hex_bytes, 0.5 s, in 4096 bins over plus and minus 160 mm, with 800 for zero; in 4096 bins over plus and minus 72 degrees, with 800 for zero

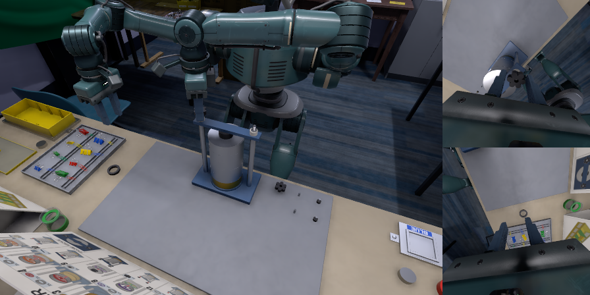R -317 425 565, 0 100 -1, -41 -1 -91, 38. L -65 397 544, 0 100 0, -6 0 100, 41. Base. Camera 672, -1 70 71, 100 2 0

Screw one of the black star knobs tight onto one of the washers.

800800800800800800A897FA8048068027F91679FB800800800
